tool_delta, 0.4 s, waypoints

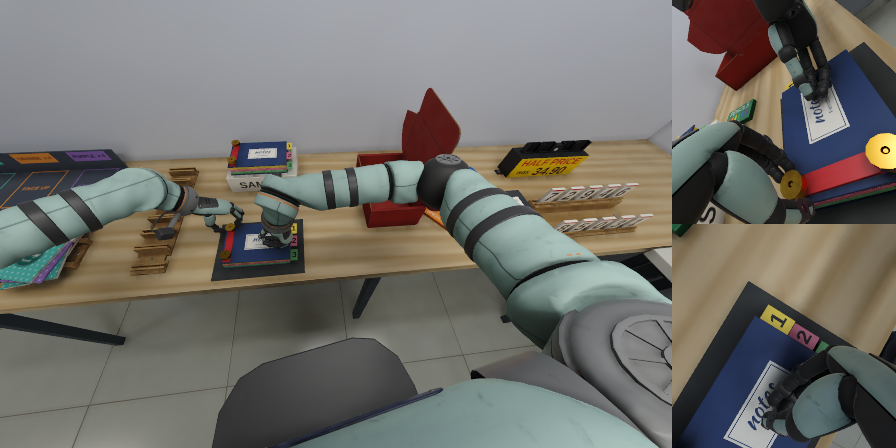R -162 494 294, -77 62 14, 61 78 -12, 4, tips 13 31 105, 18 48 105, 4 47 105. L -261 496 326, -2 100 -1, -86 -2 -51, 28, tips 14 -19 104, 17 -60 105, 3 -59 105. Base. Camera 546, 3 82 57, 100 -4 0

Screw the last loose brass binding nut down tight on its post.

R501507506501501500513t500500499i500501500m499528504 L500498501501502412501t499500500i501500500m501499500 B500500500
